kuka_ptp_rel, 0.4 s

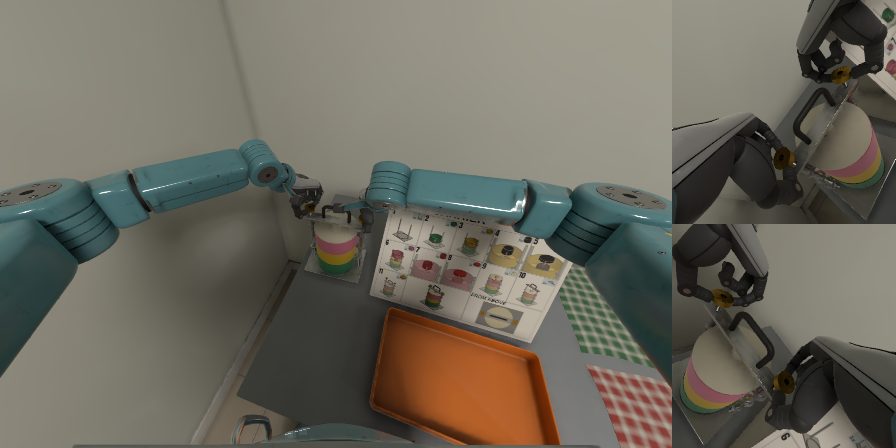R joints 85 26 -90 98 44 -78 79, 549 -76 205, 0 0 -100, 100 -2 0, 14, tips 17 26 106, 18 65 107, 6 45 64. L joints 86 27 -89 81 67 -51 26, 593 74 205, -1 0 -100, -83 56 0, 13, tips 18 -27 107, 17 -65 108, 6 -45 64. Torso joints 352. Base. Head 0 46. Camera 134 0 629, 69 0 -72, 0 -100 0

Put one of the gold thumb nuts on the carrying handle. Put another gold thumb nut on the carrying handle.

R: GRIP(9.9)
R: SET_thumb({thumb_x 1.3, thumb_y 0.6, thumb_z 0.0})
R: SET_index({index_x -0.7, index_y 0.4, index_z 1.0})
L: PTP_REL {A1 -0.36, A2 0.01, A3 -0.07, A4 -0.10, A5 -0.27, A6 0.30, A7 0.00}
L: GRIP(0.0)
